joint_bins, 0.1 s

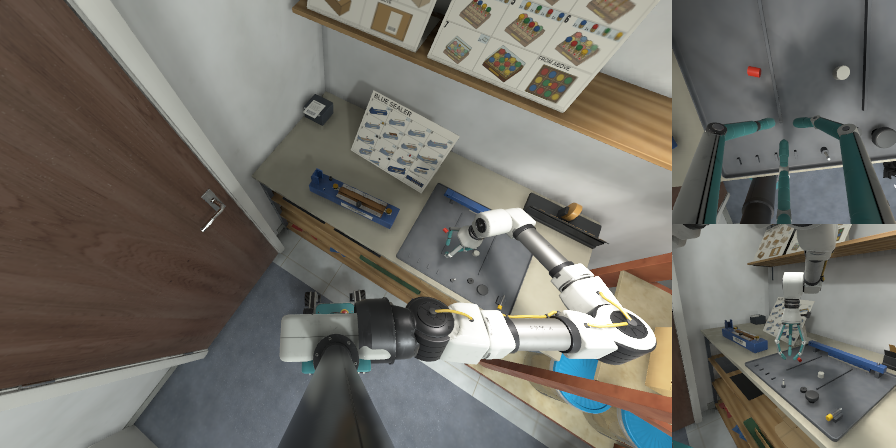R joints 60 99 -83 109 -93 66 -6, 317 -490 74, 0 2 -100, -96 -28 -1, 32, tips 0 -22 200, 19 12 200, -20 11 199. Torso joints 404. Base. Camera 42 -14 1103, 36 0 -93, -3 -100 -1

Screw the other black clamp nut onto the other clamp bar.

127 139 120 130 128 119 94 47 128 128 128 128 128 128 128 128 128 129 128 128 128
